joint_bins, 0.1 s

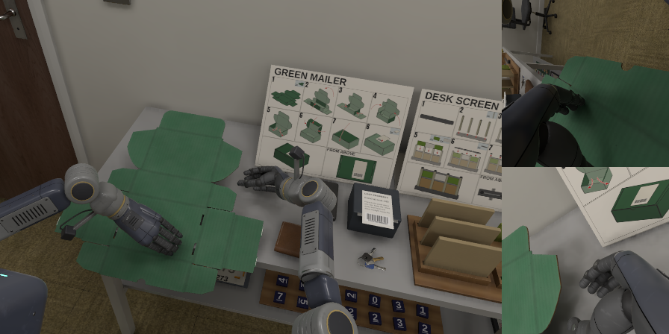R joints 43 74 -65 48 111 -56 36, 703 -224 818, 8 94 -34, 92 -20 -34, 41, tips 15 19 124, 21 75 125, 4 75 125, -12 75 122, -28 78 109. L joints 25 76 -73 86 90 -69 -78, 516 -23 765, 51 -15 -85, 51 85 16, 96, tips 14 12 123, 21 -105 124, 4 -106 125, -13 -106 122, -28 -104 102. Torso joints 342. Base. Camera -58 -279 1568, 73 4 -68, 12 -99 6

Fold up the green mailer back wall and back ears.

126 128 127 126 133 127 129 113 128 128 128 128 128 128 128 128 128 128 129 128 128 128 128 131 126 126 134 121 133 129 254 128 128 128 128 127 128 128 128 128 128 128 128 128 128 128 128 128 128 128
